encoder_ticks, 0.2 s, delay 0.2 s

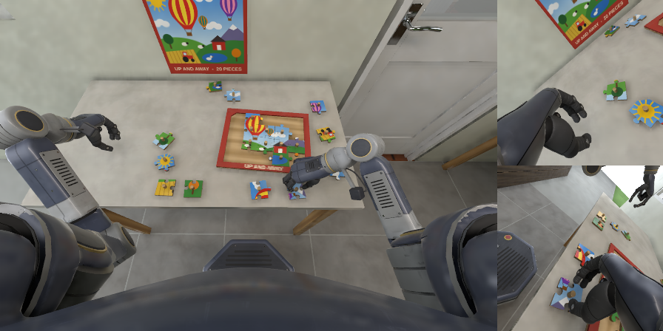R joints 84 32 -91 108 69 -92 -68, 333 -161 44, 0 0 -100, -1 100 0, 26, tips 15 26 124, 24 67 125, 6 67 125, -10 40 66, -21 39 59. L joints 61 29 -23 102 33 -95 -25, 444 426 136, 0 0 -100, -100 0 0, 26, tips 15 -26 124, 24 -68 125, 6 -67 125, -10 -40 66, -21 -40 59. Torso joints 594. Base. Head 0 62. Camera 97 0 636, 47 0 -88, 0 -100 0
3002,2412,1007,3277,2828,1005,1273,26,15,26,124,24,67,125,6,67,125,-10,40,66,-21,39,59,2741,2380,1787,3207,2421,962,1767,26,15,-26,124,24,-68,125,6,-67,125,-10,-40,66,-21,-40,59,594,0,0,2048,2048,2753

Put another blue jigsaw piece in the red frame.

3024,2398,977,3253,2811,1024,1243,7,15,34,124,24,59,125,6,59,125,-10,40,66,-21,39,60,2741,2380,1787,3207,2421,962,1767,26,15,-26,124,24,-68,125,6,-67,125,-10,-40,66,-21,-40,60,594,0,0,2048,2049,2753
